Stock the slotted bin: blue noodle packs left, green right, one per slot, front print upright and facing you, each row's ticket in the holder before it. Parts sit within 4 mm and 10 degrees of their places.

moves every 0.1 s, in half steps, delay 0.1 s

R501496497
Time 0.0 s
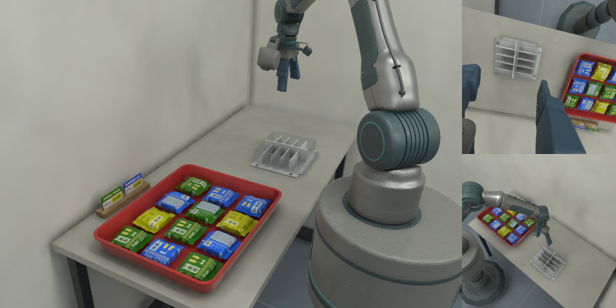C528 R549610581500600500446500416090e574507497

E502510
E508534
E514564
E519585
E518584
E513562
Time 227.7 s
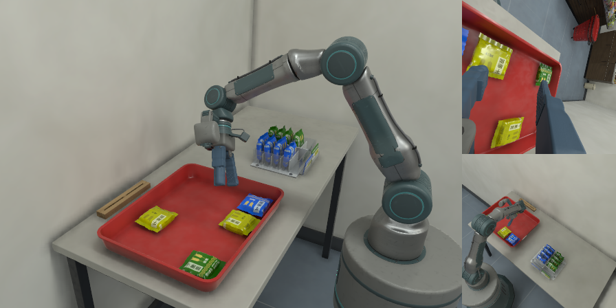C528 R493654485510576436455446428082e569567498

R428548399536500457500
R427548401541502466500
R427546400538504478500
R426548400532502489500
R438550409521498498500
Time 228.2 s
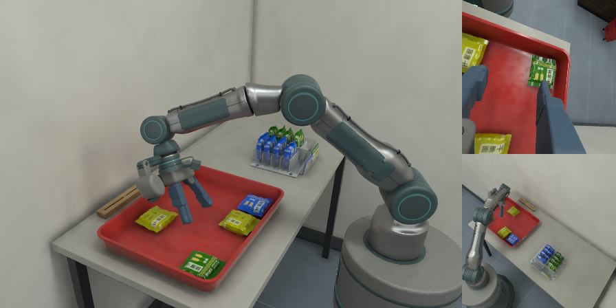C528 R473666458534587464445488418082e544589480

R452552421511494503500
R474544448502494503500
R493530476498498501500
R503512496498500501500
hold
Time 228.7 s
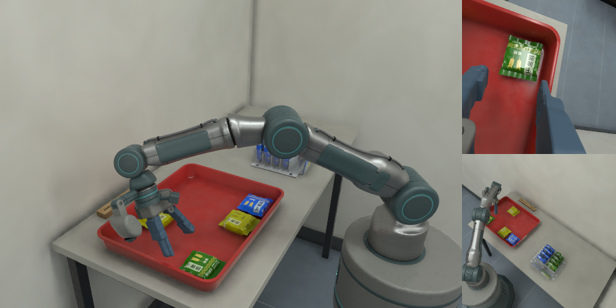C528 R466677446535589470448492415082e537601472

hold
R503498501
R503498501500500500508
R510506497
R521516493500496500500
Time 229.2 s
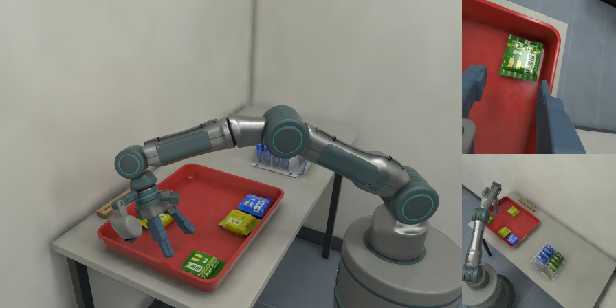C528 R467678446535589470448492415090e537600472

R530530488498494501500
R533540485498494501500
R530544484
R526540485
R518528491
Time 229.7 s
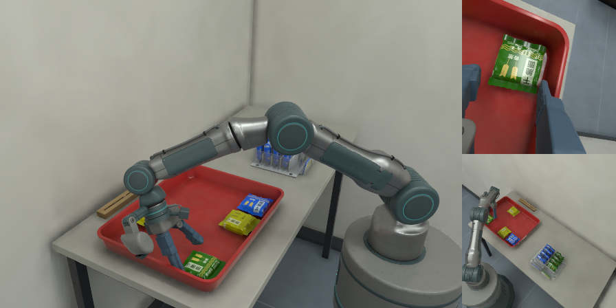C528 R474689442536589471451491413090e539597470

R511516495
R505506497
hold
hold
R508500507500500500460
R512498514500500500460
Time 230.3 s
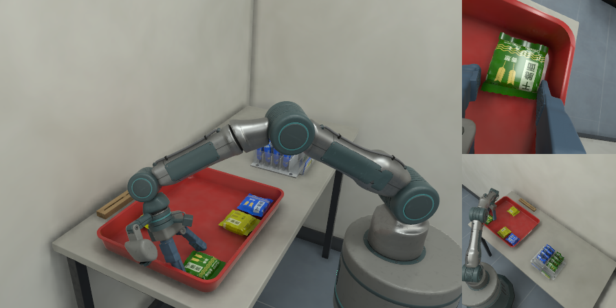C528 R474690442535589471451491413090e539597469

R512498514500500500460
R506498508500500500490
R504498503500500500493
hold
R504494503
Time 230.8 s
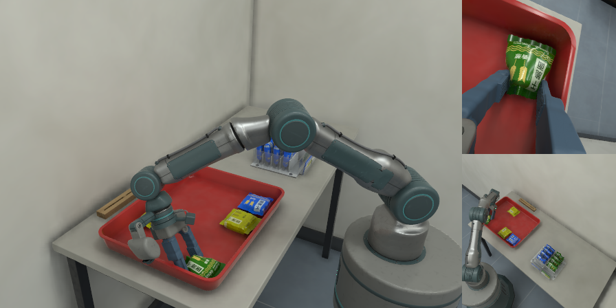C528 R475690443535589471451491413064e540596470

R503490501
R503478501
R504464503499500503500
R514436520499502507500
R531414538497504508500
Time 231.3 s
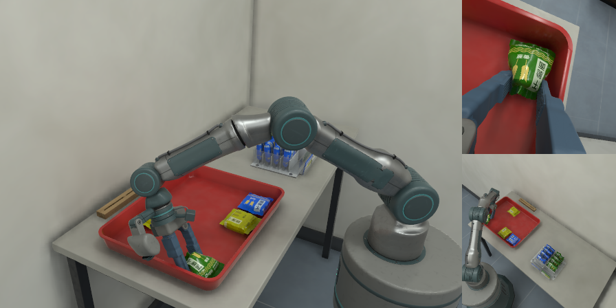C528 R476685444534589471451490413046e543591471

R552418568491506505500
R569444591485506501500
R577464602479506502500
R579470603476504506500
R580470603473502513500
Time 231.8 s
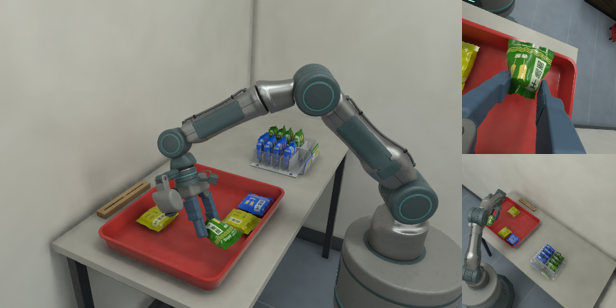C528 R491670464528586458447477418046e560572486

R579470602471502523500
R580470602474504529500
R578472602477506533500
R578472601482510537500
R577472602487514539500
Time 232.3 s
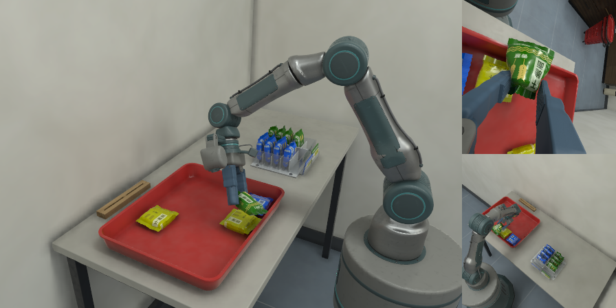C528 R511663491506578438454447429046e583560500

R579474603492518541500
R580476604498520544500
R579478603506522545500
R580478604514524544500
R579480605520526544500
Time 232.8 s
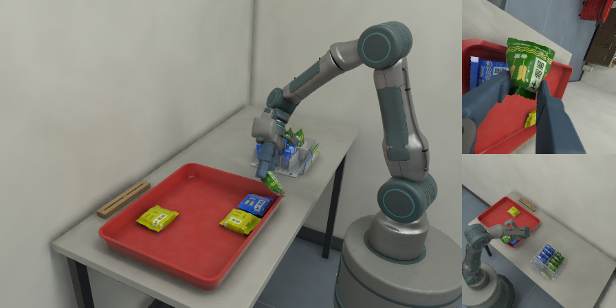C528 R531657518464570438468429438046e606552502

R582480605527526542500
R581482607535526539500
R583484608542526534500
R583486611548526528500
R582488611551524525500
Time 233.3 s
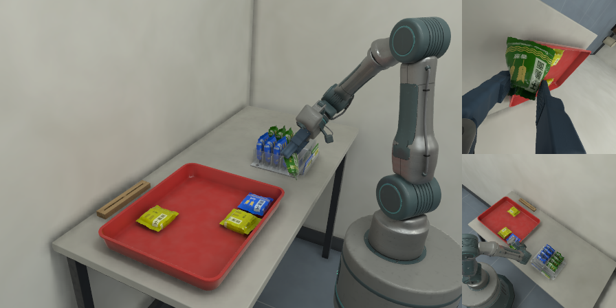C528 R553652545429563470477438425046e621549496

R581488613554520518500
R582490615556520513500
R583488617555518506500
R583488616550516501500
R582488617540516498500
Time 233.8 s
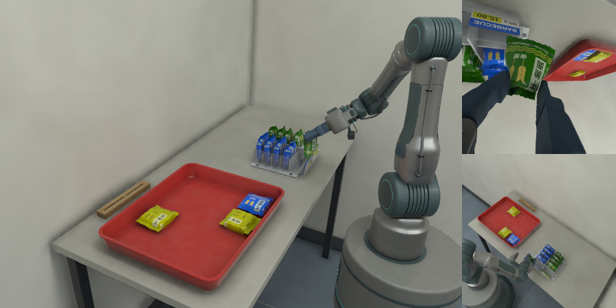C528 R574650575419557512469475408046e627550498

R577490614532516496500
R559494605521512495500
R537502590512506497500
R511506558
R496508525502500499500
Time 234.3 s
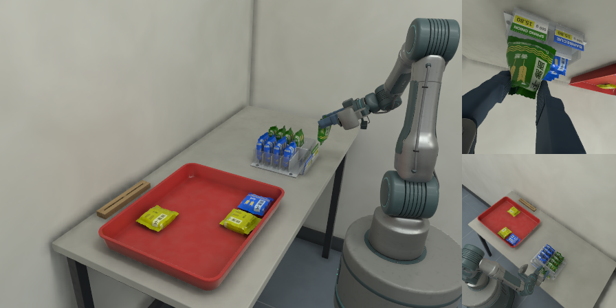C528 R590649601422554531460495408046e630553511

R490502503
R496500500500500500500
hold
hold
hold
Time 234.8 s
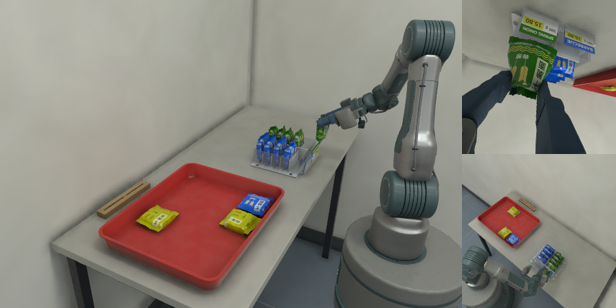C528 R589650603422554531461495408046e630554512

R500496496
hold
hold
hold
hold
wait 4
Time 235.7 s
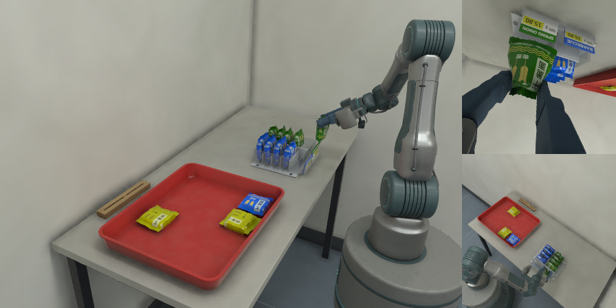C528 R589650603422554531461495408046e630553512

hold
hold
hold
hold
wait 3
R485502506505500504500
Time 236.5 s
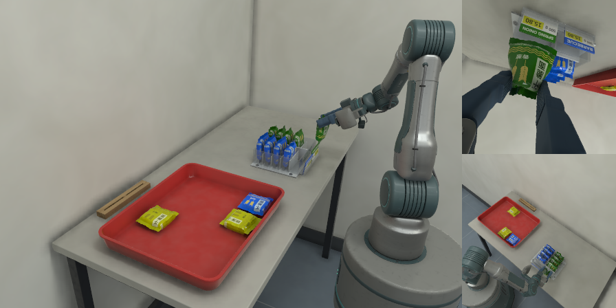C528 R588650603422554531461495408046e630553512

R469508515511500508500
R455518522517500511500
R452526524520502512500
R464542517509502511500
R482556508498502505500
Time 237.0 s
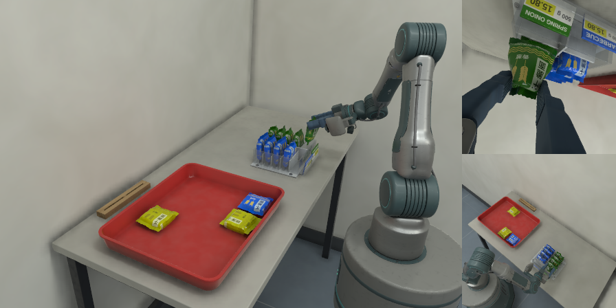C528 R578658609417543536460501408046e628558522

R496560500490502502500
R498556496487500501500
R500538496
R501522497496500500500
hold
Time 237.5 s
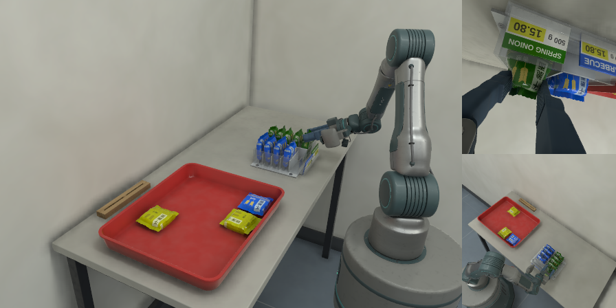C528 R578669609417545533460494409046e629563532

hold
R501498497
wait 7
R497498490500500500513
R494500487
R495504489
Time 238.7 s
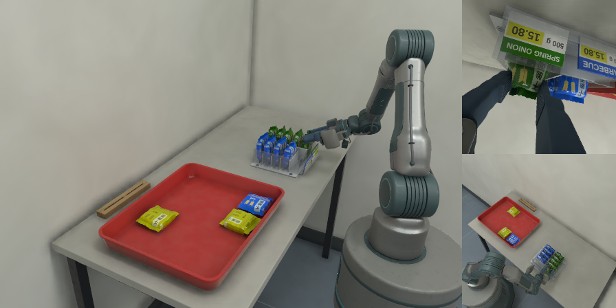C528 R577670608417545533460494409046e628563532

R499506494
hold
hold
hold
hold
hold
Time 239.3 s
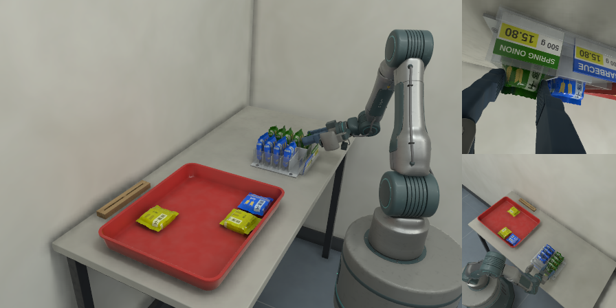C528 R577671607417545533460494409059e628563533

hold
R499500491498500501512
R498502485
R497502488
hold
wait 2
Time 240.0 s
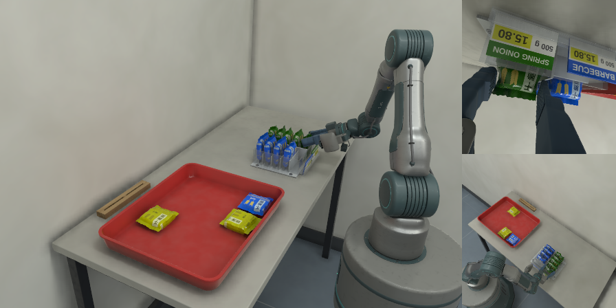C528 R576672605417545533460493409071e628563532

hold
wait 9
R501496497500500500511
hold
hold
R501498497
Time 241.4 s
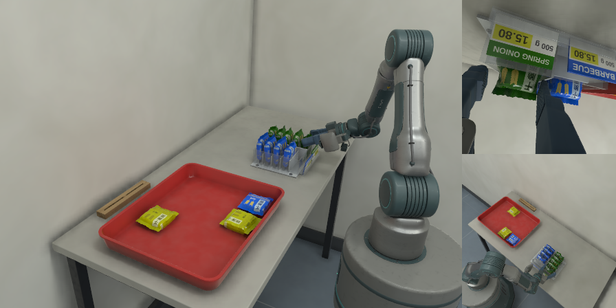C528 R576672605417545533460493409082e628563532

hold
R506492491
R514486484
R529474479
R540464477
R529450463503498498500
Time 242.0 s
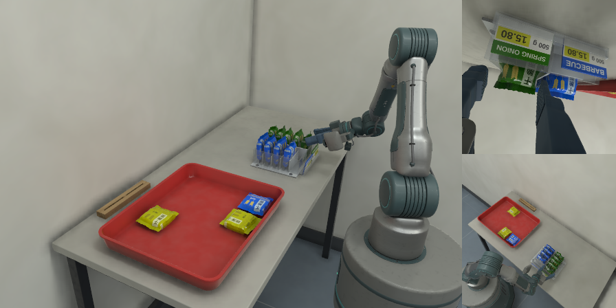C528 R583666601417545533460493409082e630560527

R504442443505494497500
R470442413500480493500
R448450391492466486500
R436458380488454475500
R435464378487446464500
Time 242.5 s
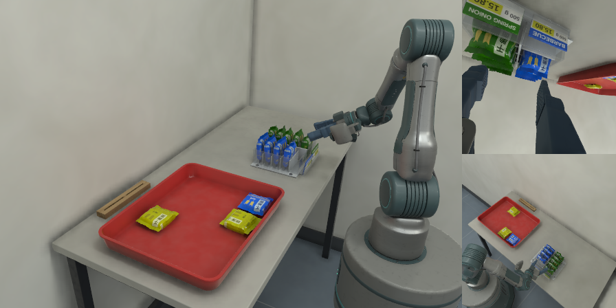C528 R574655580418555514479494402082e626551505

R440466383491444454500
R444470390497444449500
R444478394502444449500
R445488399507446448500
R451500406512450449500
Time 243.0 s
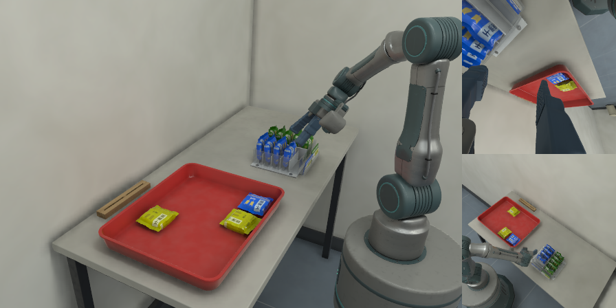C528 R559649552451585480523491403082e622548488

R454508413514454452500
R457520420516456455500
R456528425520458456500
R457532429526460457500
R460534431529460459500
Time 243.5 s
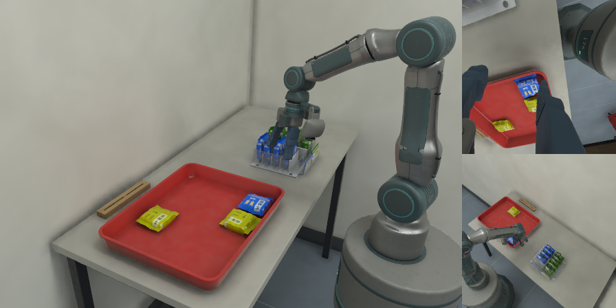C528 R547655532498599487554490416082e615549487

R460536432534460465500
R458536432538458469500
R453540426539456473500
R447546420537454477500
R449554422528460481500
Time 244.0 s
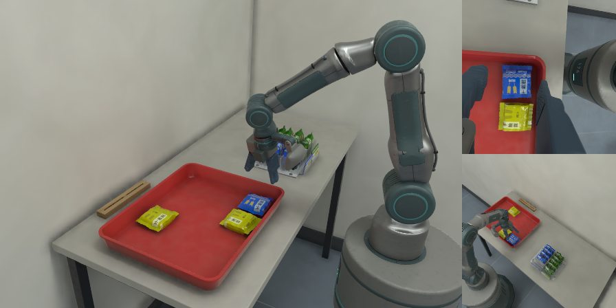C528 R535666513525594526579496439082e596552484

R456558433517470485500
R475550459507484489500
R494532485501494493500
R505514502
hold
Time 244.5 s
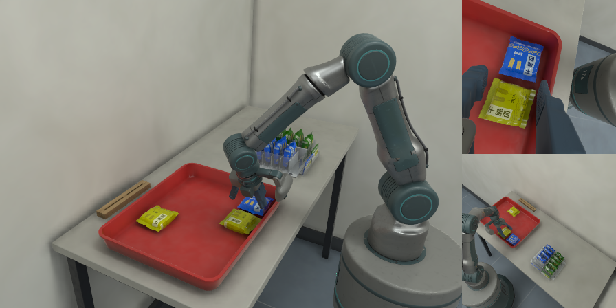C528 R528677504529588537587492451082e582558479

R503498501
hold
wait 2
R504498503
hold
R504498503
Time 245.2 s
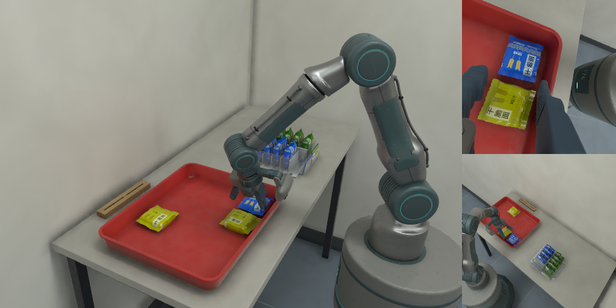C528 R529677504529588537587492451082e582558479

hold
hold
R507514514499496507508
R514534527499494512500
R521552532498498505500
R521556530497502495500
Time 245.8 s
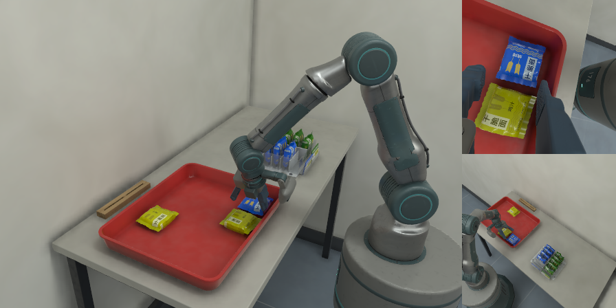C528 R531683508524590537588496453090e582558481

R517546521498504492500
R512524512499504494500
R509508504
hold
hold
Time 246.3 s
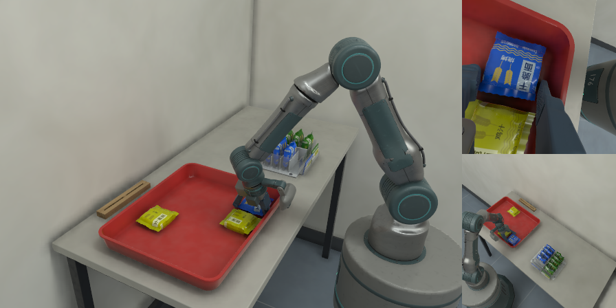C528 R533690512529589535587491451090e576561483

hold
R494498505500500500460
R487498509500500500460
R488498508500500500460
hold
R502498499500500500496
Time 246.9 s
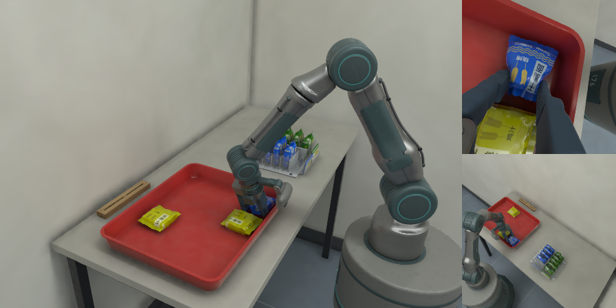C528 R531690513529589535587491451049e575562484

hold
R502496499
R503490501
R503478501502500504500
R503462501500500509500
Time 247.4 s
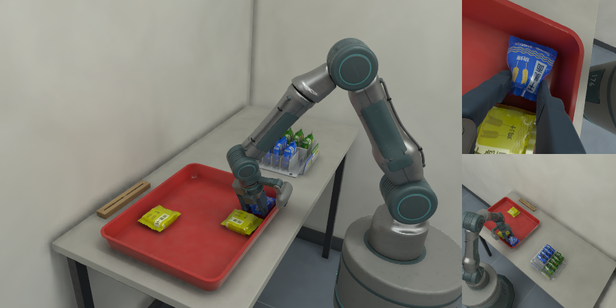C528 R531688513529589536587492451047e576561483

R502428499497502520500
R503394501491508530500
R513378511479520536500
R524384525465532539500
R537410541458540538500
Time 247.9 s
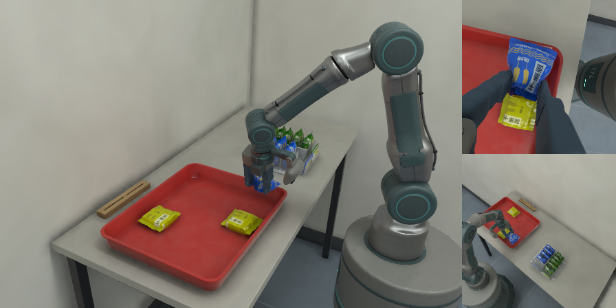C528 R533664515508598520580506440047e606550483

R546438550457544533500
R552462558460544530500
R552474561465544531500
R551478562469546534500
R550480561474546535500
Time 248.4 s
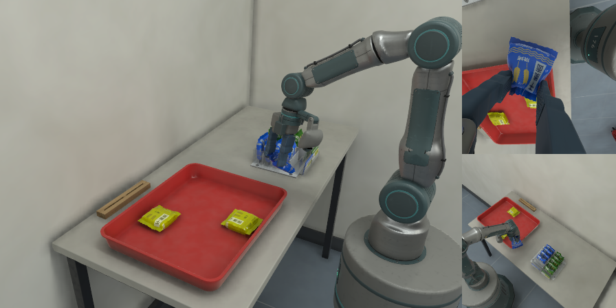C528 R546653530478597488549500413047e623548481

R552480566478548538500
R552480570484550541500
R555480574489552545500
R555480577493554546500
R559480583499556546500
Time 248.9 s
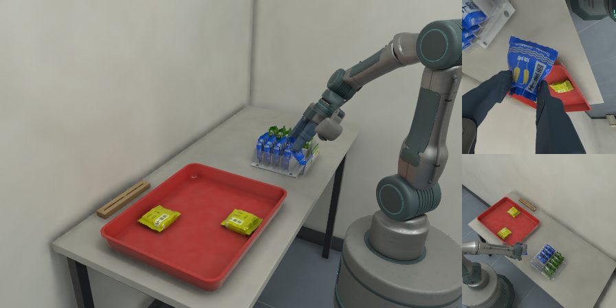C528 R559648549438578493507497400047e626548477

R560478589506558544500
R568478598510558539500
R569484604513554532500
R553506598506538521500
R530528578497520510500
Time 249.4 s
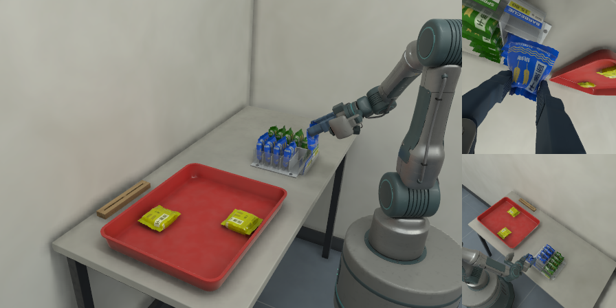C528 R576645574421554531463499407047e626548483

R507532547494506502500
R497520517496500500500
R495508498
hold
hold
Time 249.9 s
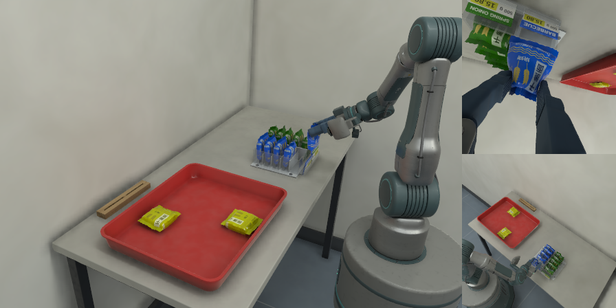C528 R576650580421554530461495408047e626549493

hold
hold
hold
R499496494
hold
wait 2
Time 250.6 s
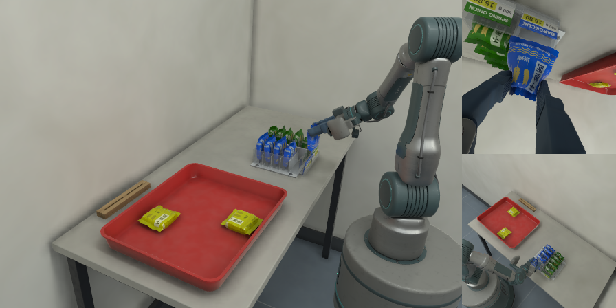C528 R576650580421554530461495408047e626549493

hold
hold
R500498496
hold
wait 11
R482504505504504500500
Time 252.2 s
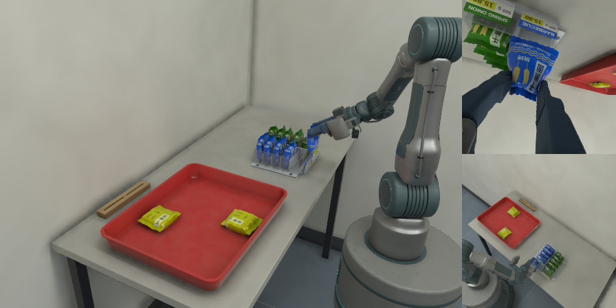C528 R576650580421554530461495408047e626549493

R465512514508506502500
R449522518513510502500
R446530521517512502500
R458546515514510502500
R477560509
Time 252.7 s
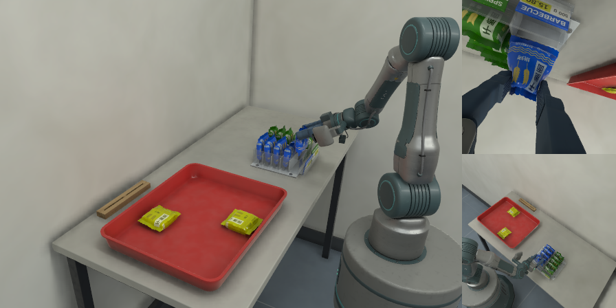C528 R564657585423549542454504411047e623550501

R495566502504502500500
R501562497
R505544496
R504524498
R504508498
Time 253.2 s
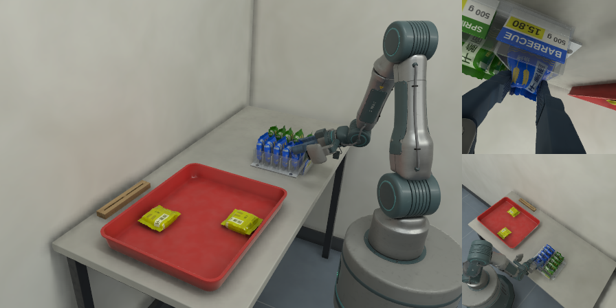C528 R564671586424548543453505412047e620555516

hold
hold
hold
hold
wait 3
R499500494498500501512
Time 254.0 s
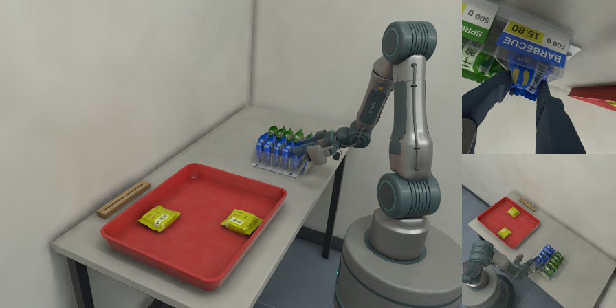C528 R564671586424548543453505412047e620555516

R498502490
R498504490
R499504494
R501502497
hold
